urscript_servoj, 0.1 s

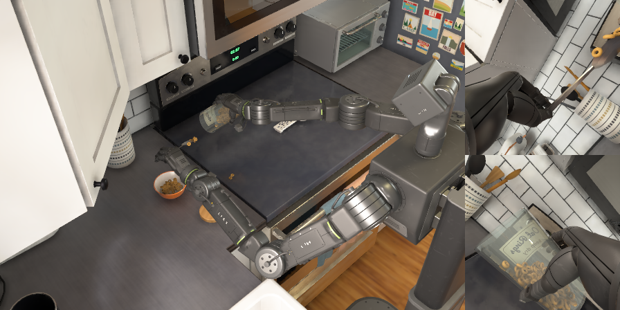R joints 83 -14 -85 35 13 -48 73, 756 113 188, 57 0 -82, 82 7 57, 76, tips 13 -6 104, 17 84 105, 3 82 107, -11 83 103, -23 89 85. L joints 29 34 -4 84 6 -13 12, 703 411 202, 87 25 -43, -47 16 -87, 0, tips 13 -32 104, 18 -43 106, 3 -43 105, -11 -41 102, -23 -40 92. Torso joints 784. Camera -360 982 1293, 57 -46 -68, -66 -75 -4
servoj([1.4490, -0.2468, -1.4752, 0.6037, 0.2323, -0.8412, 1.2692]) # right
rq_move(15) # right
set_thumb([0.013, -0.006, 0.104]) # right
set_index([0.017, 0.084, 0.105]) # right
set_middle([0.003, 0.082, 0.107]) # right
set_ring([-0.011, 0.083, 0.103]) # right
set_little([-0.023, 0.089, 0.085]) # right
servoj([0.5030, 0.5851, -0.0708, 1.4694, 0.0984, -0.2217, 0.2010]) # left
rq_move(255) # left
set_thumb([0.013, -0.032, 0.104]) # left
set_index([0.018, -0.043, 0.106]) # left
set_middle([0.003, -0.043, 0.105]) # left
set_ring([-0.011, -0.041, 0.102]) # left
set_little([-0.023, -0.040, 0.092]) # left
set_torso([0.784])

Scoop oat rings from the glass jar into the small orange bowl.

servoj([1.4494, -0.2455, -1.4751, 0.6073, 0.2319, -0.8436, 1.2693]) # right
rq_move(63) # right
set_thumb([0.015, 0.044, 0.100]) # right
set_index([0.017, 0.058, 0.107]) # right
set_middle([0.003, 0.058, 0.103]) # right
set_ring([-0.011, 0.080, 0.104]) # right
servoj([0.4884, 0.5076, -0.0279, 1.4046, 0.0287, 0.0939, 0.1515]) # left
set_thumb([0.016, -0.058, 0.092]) # left
set_index([0.015, -0.023, 0.096]) # left
set_middle([0.003, -0.040, 0.103]) # left
set_ring([-0.009, -0.036, 0.099]) # left
